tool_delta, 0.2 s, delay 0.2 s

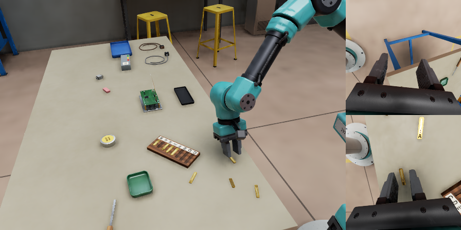R 165 623 682, 11 95 -29, -94 0 -34, 26. L 284 514 262, -31 94 -14, -95 -30 9, 59. Camera 668, -3 57 82, 100 5 0

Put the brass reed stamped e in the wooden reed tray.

R501494508502500497500 L500500500
